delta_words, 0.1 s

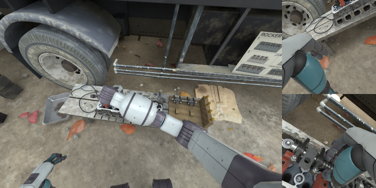R -165 674 424, 1 100 0, 17 0 99, 15, tips 22 41 153, 34 77 154, 8 77 154. L -430 696 -19, 0 100 0, 10 0 -100, 119, tips 21 13 152, 30 -130 154, 6 -130 154. Base. Head -6 55. Camera 1188, 0 82 57, 100 0 0

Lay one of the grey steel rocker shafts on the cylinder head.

R left 34 down 1 near 1 tipaway 0 close 15t504534485i497482493m499482491 L right 0 tipaway 0 B500500500
